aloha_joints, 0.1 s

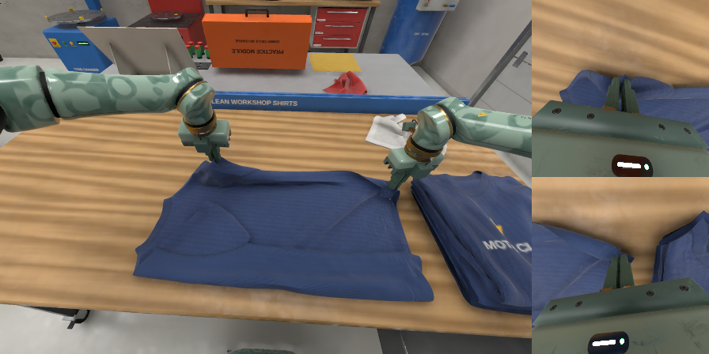R joints 100 49 -110 83 -112 83 -1, 551 -336 876, 3 0 -100, 19 -98 1, 2. L joints 106 31 -109 88 -117 81 36, 582 167 929, 21 0 -98, 0 -100 0, 6. Torso joints 299. Base. Head 3 49. Camera 160 4 1332, 66 3 -75, 5 -100 0
[1.845, 0.546, -1.896, 1.543, -2.049, 1.418, 0.620, 0.06, 1.752, 0.862, -1.919, 1.453, -1.950, 1.450, -0.023, 0.02, 0.299, 0.000, 0.000, 0.000, 0.049, 0.850]

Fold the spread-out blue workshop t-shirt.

[1.866, 0.580, -1.897, 1.622, -2.048, 1.446, 0.647, 0.07, 1.763, 0.889, -1.930, 1.502, -1.960, 1.426, -0.142, 0.00, 0.299, 0.000, 0.000, 0.000, 0.050, 0.850]
